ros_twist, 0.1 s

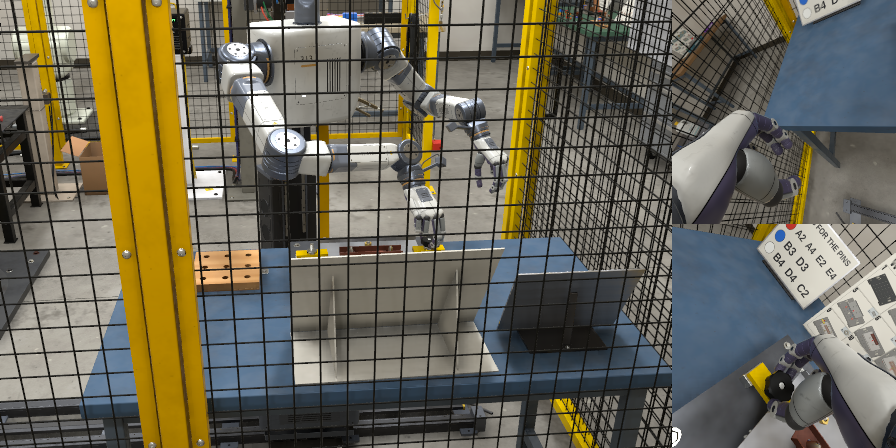R 535 92 92, 0 0 -100, 100 -2 0, 32, tips 15 23 124, 24 70 126, 6 70 125, -10 40 62, -21 40 56. L 373 412 121, 1 -6 -100, -98 -21 0, 35, tips 15 -22 124, 24 -72 125, 6 -72 125, -10 -40 66, -22 -39 59. Base. Camera 1895 -934 910, -79 44 -42, 49 87 0

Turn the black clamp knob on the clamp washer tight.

right_twist: {linear: {x: 0.000, y: 0.000, z: 0.000}, angular: {x: 0.01, y: 0.01, z: -1.28}}
right_gripper: {position: 0.016}
right_thumb: {thumb_x: 0.000, thumb_y: 0.000, thumb_z: 0.000}
right_index: {index_x: 0.000, index_y: 0.000, index_z: 0.000}
right_middle: {middle_x: 0.000, middle_y: 0.000, middle_z: 0.000}
right_ring: {ring_x: 0.000, ring_y: 0.000, ring_z: -0.014}
right_little: {little_x: 0.000, little_y: -0.006, little_z: -0.014}
left_twist: {linear: {x: 0.000, y: 0.000, z: 0.000}, angular: {x: 0.00, y: 0.00, z: 0.00}}
left_gripper: {position: 0.035}
left_thumb: {thumb_x: 0.000, thumb_y: 0.000, thumb_z: 0.000}
left_index: {index_x: 0.000, index_y: 0.000, index_z: 0.000}
left_middle: {middle_x: 0.000, middle_y: 0.000, middle_z: 0.000}
left_ring: {ring_x: 0.000, ring_y: 0.000, ring_z: 0.000}
left_little: {little_x: 0.000, little_y: 0.000, little_z: 0.000}
cmd_vel: {linear: {x: 0.000, y: 0.000}, angular: {z: 0.00}}
